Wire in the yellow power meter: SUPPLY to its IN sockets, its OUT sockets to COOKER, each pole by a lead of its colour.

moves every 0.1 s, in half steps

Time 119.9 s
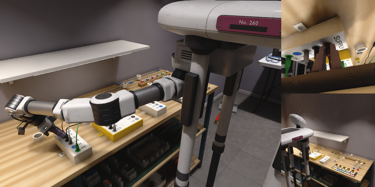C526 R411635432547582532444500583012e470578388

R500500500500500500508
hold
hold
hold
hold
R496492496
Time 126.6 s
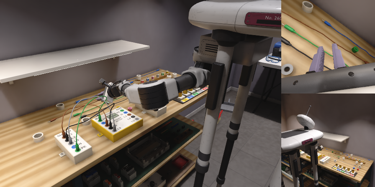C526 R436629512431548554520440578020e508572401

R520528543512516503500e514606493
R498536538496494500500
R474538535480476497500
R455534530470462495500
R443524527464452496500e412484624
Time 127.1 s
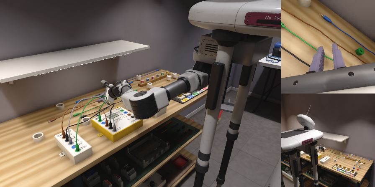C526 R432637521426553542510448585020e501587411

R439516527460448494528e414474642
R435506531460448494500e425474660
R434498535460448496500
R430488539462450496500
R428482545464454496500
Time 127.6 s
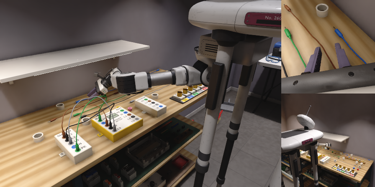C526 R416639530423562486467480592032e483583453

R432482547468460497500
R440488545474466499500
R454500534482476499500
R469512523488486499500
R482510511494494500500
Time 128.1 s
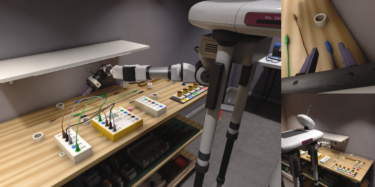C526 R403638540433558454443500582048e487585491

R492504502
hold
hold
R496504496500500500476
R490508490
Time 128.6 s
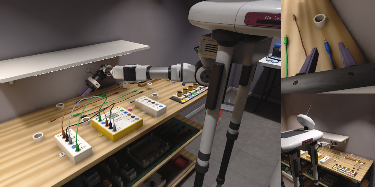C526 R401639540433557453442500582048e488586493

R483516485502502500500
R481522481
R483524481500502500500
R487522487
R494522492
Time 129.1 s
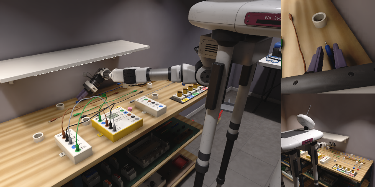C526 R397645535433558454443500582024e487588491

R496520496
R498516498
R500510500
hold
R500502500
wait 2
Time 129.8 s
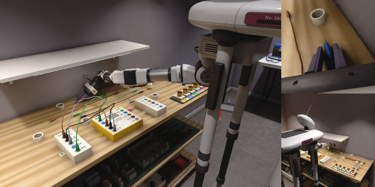C526 R397648535432557454443500582024e488590492

R500502500
R500504500
hold
hold
R500504500500500500476
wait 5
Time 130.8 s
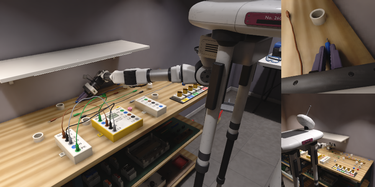C526 R397648535432557454444499583012e488591492

R500494498502498504500
R498474496508492510500
R492456490517484523500
R483450483528476539500e491474484
R473454477530476551500e493468488
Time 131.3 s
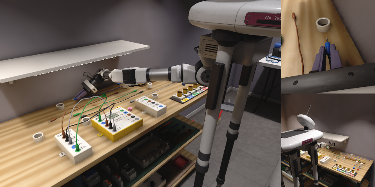C526 R395641533428551453437480575012e487587489

R460456468529478557500e496476494
R448456460519486555500
R436452453506494550500
R429452447490502541500
R429452443477506529500
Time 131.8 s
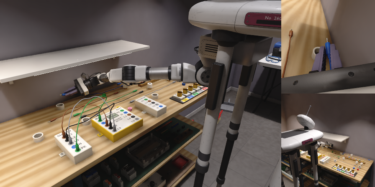C526 R382630524417524450446445563012e486586488

R431452439465508518500
R433454433456506506500
R439456427448504496500
R446460424441502489500
R454462422435498481500
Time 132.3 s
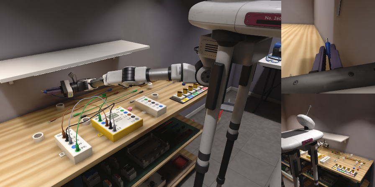C526 R364616504413496451453474585012e486588486

R462464422433496475500
R476468423431494469500
R492472420430490463500
R509480428430490459500
R523486437430490455500
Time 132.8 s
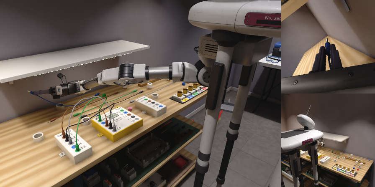C526 R358609485414490451451536579012e483578473

R540492450428490453500
R552498464430490451500
R565506481432492451500e506432464
R574512499436494451500e508444466
R583518512438494451500e509458472
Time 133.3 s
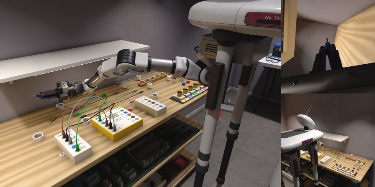C526 R374608476414497449480594528012e484560460

R589518524442496453500e509468472
R594518534448498454500e509468482
R596516536454500456500e507472486
R598514538458502458500e508474490
R600514537464502460500e507480486
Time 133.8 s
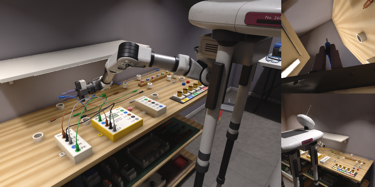C526 R398613483415509448521596482012e486551454

R602512537468504459500e508478492
R604510533472504459500
R607510525478504459500
R609512519482504459500e509484476
R606514507486504457500e508492464
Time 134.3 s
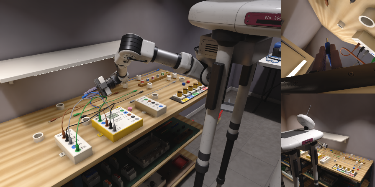C526 R426616490419527448552574458012e489544451

R604516495492504454500e514484461
R599516485496506454500e520476455
R595518474498508452500e521496429
R580518460500510448500e528504409
R564520447499514444500e537516392
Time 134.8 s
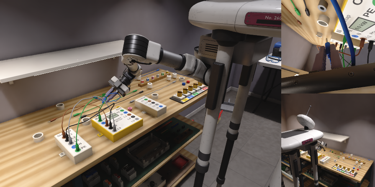C526 R452621484434557451575543449012e494541435

R541520436495520444500e545520392
R519522429494524446500e551530390
R499522428494526452500e552524408
R483522435494524462500e545512432
R476518447497518476500
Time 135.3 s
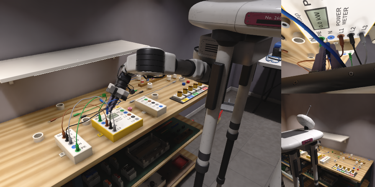C526 R455626466456580459573506432012e507546410

R476518463497510486500
R483512477
R492506490500502498500
hold
hold
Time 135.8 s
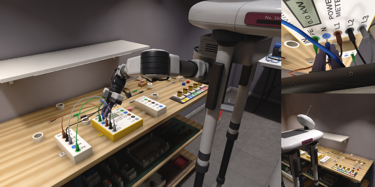C526 R452629460459582460570500429012e509547406

hold
hold
hold
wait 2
R498504498
R496506498
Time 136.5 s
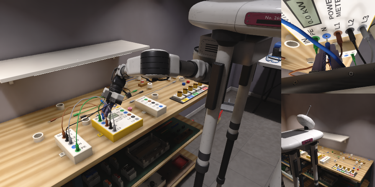C526 R452629460459582460570501429012e509547406

R496510498
R498512500
R500512500
R502512500
R500514498
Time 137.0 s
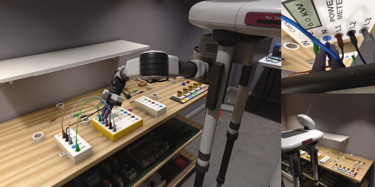C526 R451631460459582460570500429012e508548407

R498518500
R498516500
R498516500
R498516500
R498520500
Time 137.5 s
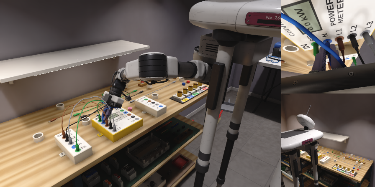C526 R451633460458582460570500429012e507550407

R498524500
R498528500
R498528500
R498502500500500500500
R498502500502500498500
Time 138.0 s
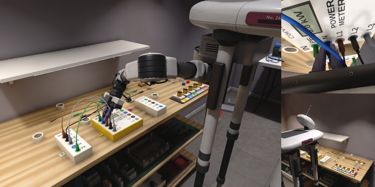C526 R451635460458581459570501429012e507550408

hold
hold
hold
hold
R500500500502502498500
hold
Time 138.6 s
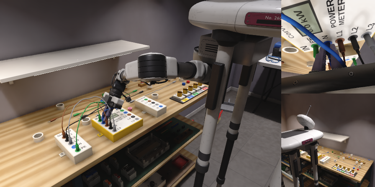C526 R451635460459582460570500429012e507550407

hold
R500498500500500500510
R500498500500500500508
hold
hold
R500500500
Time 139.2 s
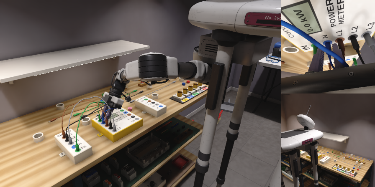C526 R451634460459582460570501428022e508550407

hold
R502498502
R508482510
R519466519
R529466531504498504500
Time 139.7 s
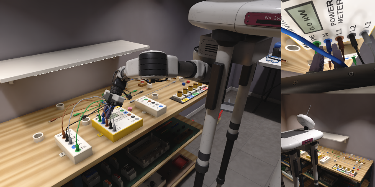C526 R453631462459582460570501428020e508548407

R538476542512494505500
R547486566529486511500
R550492588543480514500e494534490
R539492606555474515500
R519488615561470515500
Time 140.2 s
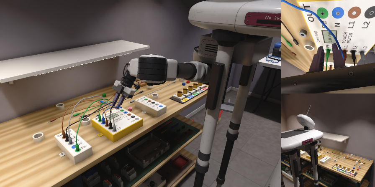C526 R464627478455586476576523439020e507552407

R493488618565468511500
R473488615568468507500
R457490608570466503500
R445494603570466499528
R434502595572466495500
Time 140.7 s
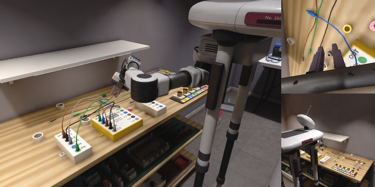C526 R457624510450585518586551495020e500572410

R430508587572468489500
R433518575573470483500
R441526565575472479500
R456538544573476475500
R471546527565482475500
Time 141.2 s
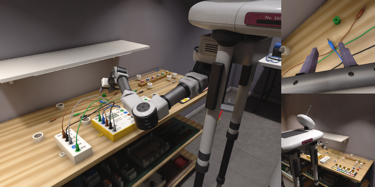C526 R442629529454568556587521545048e504603414

R485552513547488482500
R494552504530494489500
R498534500514498493500
hold
R500502500
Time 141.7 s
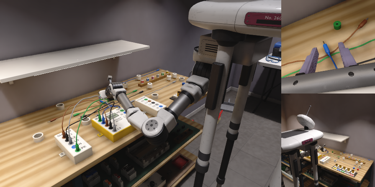C526 R440639531457557570585500553048e512618414

hold
R500502500500498500472
R496504502500492500500
R490510506498486500500
R485516513498476500500
R479522513500470500500
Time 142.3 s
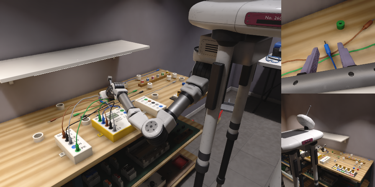C526 R438640531452558566581500559044e512623417

R480522511500472502500
R486522507500478502500
R494522506
R496522502
R498516502
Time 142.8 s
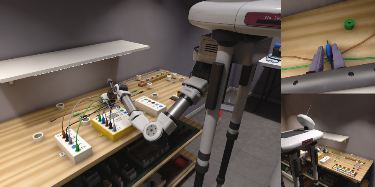C526 R434647534440558556569500573020e514631424

R500510500
R500506500
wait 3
R500504500
hold
hold
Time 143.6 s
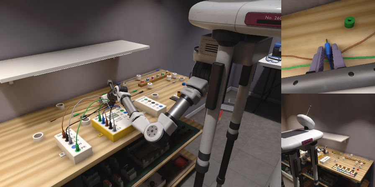C526 R434648534440557556569500573020e515631424

Re490484492
Re477462483
Re469446477
R500506500e467440478
Re467438481
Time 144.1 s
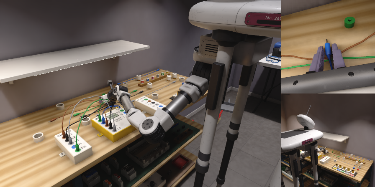C526 R434648534440557556569500573020e510622420

Re469436485
R500506498e478452491
hold
hold
R500506500498500498500
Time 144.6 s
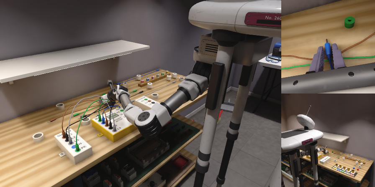C526 R434648534440557556569500573020e505613418

hold
hold
R500508498
R502508498498500498480
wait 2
R498508494
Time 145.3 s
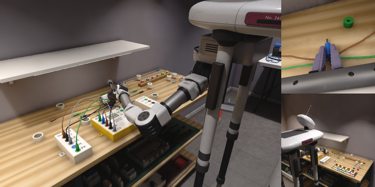C526 R435648534440557557569500572012e505613418

R498504494
R499482486498496498500
R503454474500494498500
R508424456502492498500
R509408434504488496500e518448447
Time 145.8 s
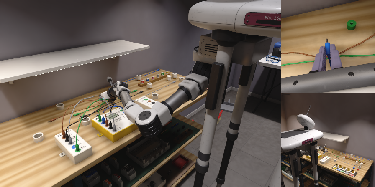C526 R435639528439558554566499575012e506608413

R508402420504486494500e523436439
R506402412504484492500
R502402408506482490500
R496404404505480488500
R487408400505478486500
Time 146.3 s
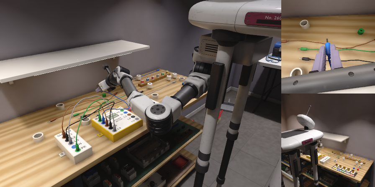C526 R437614505436561547553491584012e515593398

R479414399507478484500
R471420397509476482500
R465426393511476479500
R461434390513474477500
R457444386515472475500
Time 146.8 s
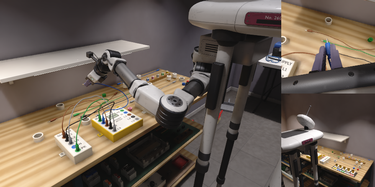C526 R430593478438568540531475592012e523580389

R455458384517470471500
R452468380519468469500
R454482380521466467500
R456496378522466467500
R460512378524466463500
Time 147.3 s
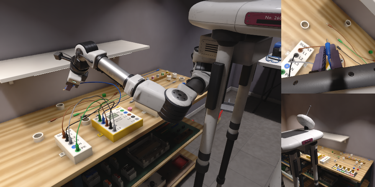C526 R418585446448577537494454589012e524575388

R468526379526464461500
R477542385526462459500
R485556389524462455500
R493570398524464451500
R504582410524464449500
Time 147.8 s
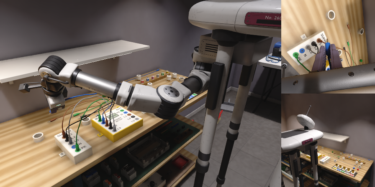C526 R412597416469585543447447566012e517574393

R517592425521464445500
R527594443519464441500
R537586474517464437500
R544576502511466437500
R547560528506472446500
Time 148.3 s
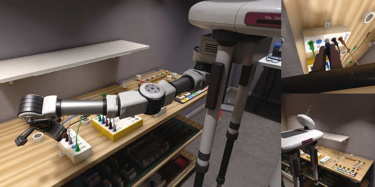C526 R420620406500584554409477535012e505577404

R544546542502478456500
R536534544501486470500
R526522537501492484500
R513512523
R504504508
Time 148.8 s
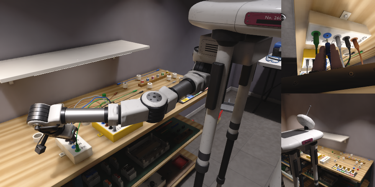C526 R428628415513582555403500523012e509584401

hold
R500500500
hold
hold
R496498494494500502500
R494498490490500502500
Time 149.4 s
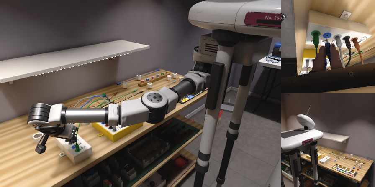C526 R428628415513583554403500523012e509584401

R493498488488500503500
R493498488486502505500
R496496492484500505500
R498498500484500505500
R500498504482500507500
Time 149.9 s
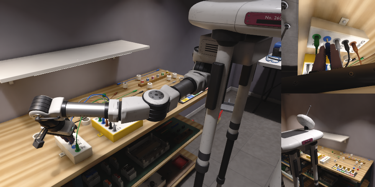C526 R427627413510590543403500524012e510581399

R502498506482500507500
R502498506482500507500
R502498506480500505500
R502498508480500505500
R502498506482500507500
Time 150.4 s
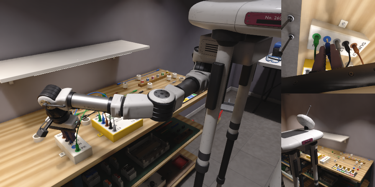C526 R427627414505596526403498524012e514578395

R500502504488502505500
R500506502
R500510500
R500510500
R500508500
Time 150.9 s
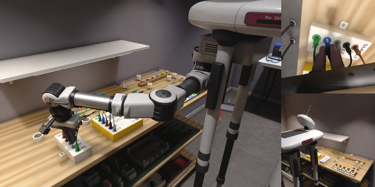C526 R427629415503598521403498525012e515578395

R500508500
R500510500
R500510500
R500506500
hold
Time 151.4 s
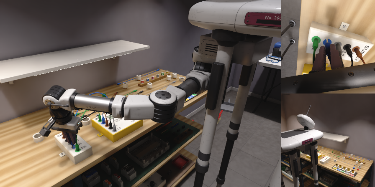C526 R427631415503598521403498525012e515579395

hold
R500502500
R500506500
R500512500
R500516500
R500522500
R500526500
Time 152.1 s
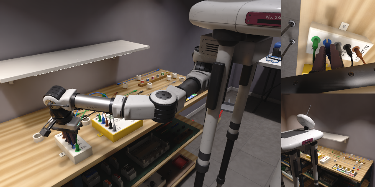C526 R427631415503598521403497525012e515580395

R500530500
R498502500500500500500
R498502496
hold
hold
